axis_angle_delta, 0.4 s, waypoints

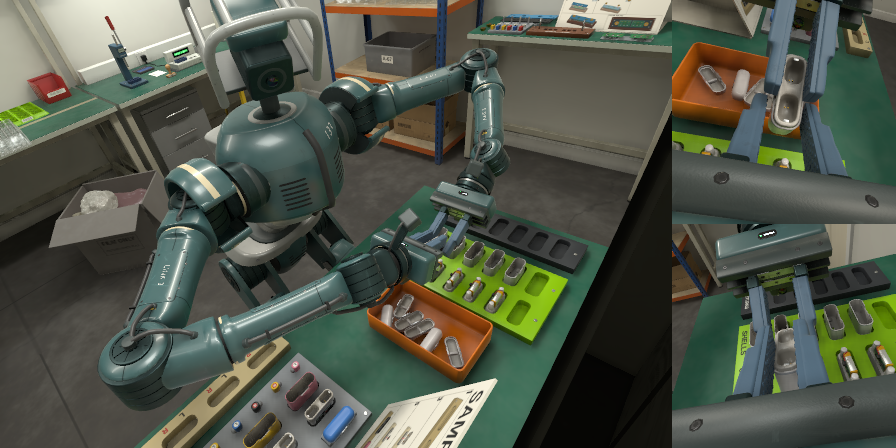R 393 24 151, 1 94 -35, 100 0 1, 17. L 394 39 123, 0 -91 -42, -100 0 -1, 29. Base. Camera 667 -430 643, -59 50 -63, 73 67 -15

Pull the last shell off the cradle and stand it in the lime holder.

right position: 0.0 0.0 0.0; rotation: -0.97 0.10 -0.23 0.1; gripper: 0.0
left position: 0.0 0.5 0.6; rotation: 1.00 -0.04 0.00 7.6; gripper: 0.0
base: 0.0 0.0 0.0
